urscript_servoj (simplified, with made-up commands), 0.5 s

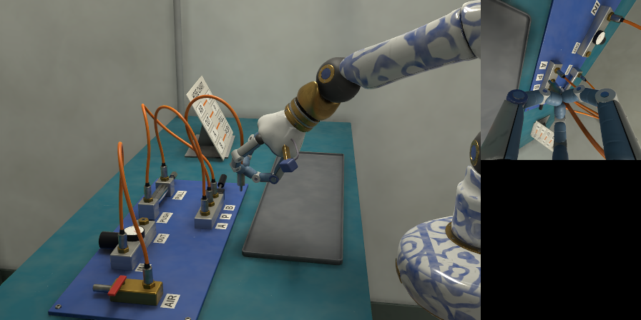R joints 87 -41 83 129 73 26 -38, 530 57 135, 66 -15 -73, 72 -13 68, 2, tips 0 -7 130, 10 4 133, -9 4 133. Torso joints 435. Base. Camera 385 995 497, 15 -93 -34, -99 -15 0
servoj([1.5187, -0.7204, 1.4531, 2.2572, 1.2654, 0.4547, -0.6667])
rq_move(251)
set_thumb([0.000, -0.007, 0.130])
set_index([0.010, 0.004, 0.133])
set_middle([-0.009, 0.004, 0.133])
set_torso([0.435])
set_base([0.000, 0.000, 0.0000])

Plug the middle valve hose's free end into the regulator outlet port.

servoj([1.8678, -1.0248, 1.6341, 1.7700, 1.1638, 0.6741, -0.2021])
rq_move(255)
set_thumb([0.000, -0.005, 0.130])
set_index([0.002, 0.001, 0.128])
set_middle([-0.001, 0.001, 0.128])
set_base([0.000, 0.000, 0.0004])
